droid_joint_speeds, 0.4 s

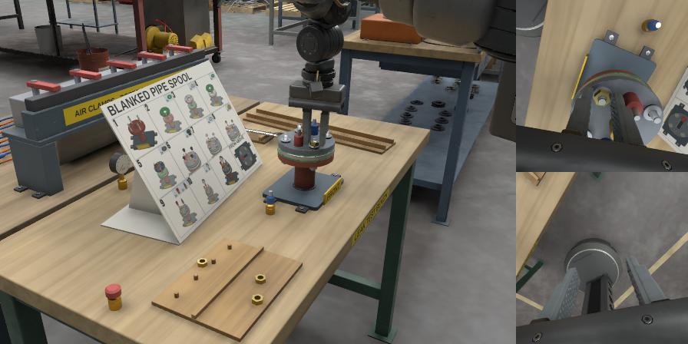R joints 130 48 -121 127 -75 21 0, 426 -329 318, 0 0 -100, -27 -96 0, 57. L joints 97 13 -112 90 -69 6 110, 541 117 148, 0 0 -100, 84 54 0, 23. Torso joints 814. Base. Camera -201 807 541, 73 -53 -42, -59 -81 0

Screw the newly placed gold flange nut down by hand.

[0.00, 0.00, 0.00, 0.00, 0.00, 0.00, 0.00, 0.48, -0.05, 0.02, 0.09, -0.02, -0.08, -0.03, 0.81, 0.82, -0.001, 0.000, 0.000, 0.000]
